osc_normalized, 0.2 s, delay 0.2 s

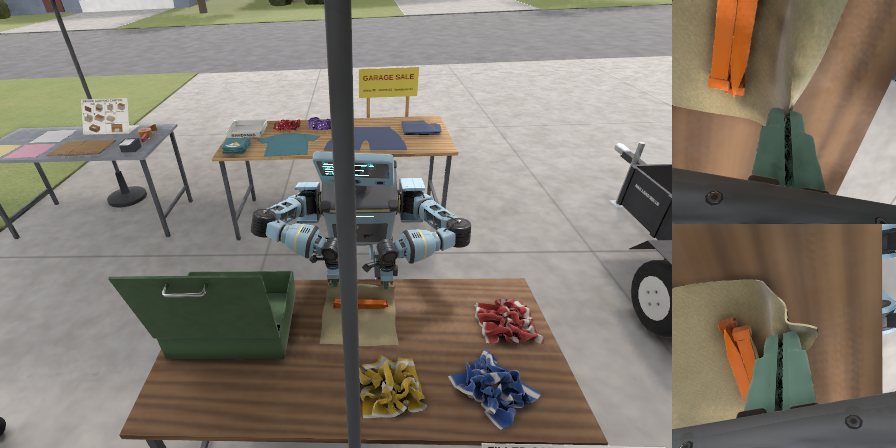R 448 -108 90, -13 -1 -99, -99 -1 13, 2. L 451 107 80, -14 0 -99, -99 1 14, 2. Base. Camera 1735 7 1265, -83 -6 -56, -4 100 -5

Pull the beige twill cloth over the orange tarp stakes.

[0.126, 0.003, -0.010, -0.002, 0.154, -0.002, 1.00, 0.105, 0.003, -0.006, -0.002, 0.158, 0.000, 1.00, 0.000, 0.000, 0.000]
